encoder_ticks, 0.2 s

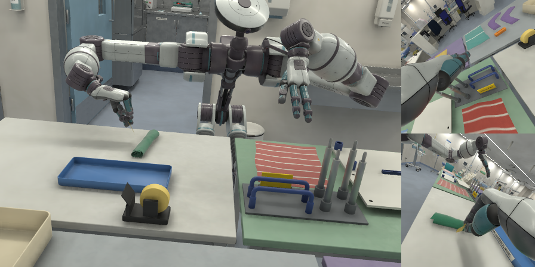R joints 130 105 -98 115 147 -61 -70, 499 -444 910, 9 42 -90, 42 81 42, 0, tips 16 46 154, 26 58 153, 9 56 79. L joints 123 37 -60 109 61 -103 61, 761 94 1079, 0 0 -100, -100 -2 0, 35, tips 72 -128 92, 38 -177 119, 6 -189 125. Torso joints 288. Base. Camera 1891 -270 1459, -92 7 -39, 4 100 8
3523,3242,938,3358,3719,1359,1250,0,16,46,154,26,58,153,9,56,79,3449,2470,1364,3287,2746,876,2746,35,72,-128,92,38,-177,119,6,-189,125,288,0,0,2048

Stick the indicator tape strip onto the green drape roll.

3515,3248,942,3368,3710,1382,1282,0,22,60,150,27,52,151,9,56,78,3449,2470,1364,3288,2747,876,2746,34,73,-128,91,38,-177,119,6,-189,126,288,0,0,2048
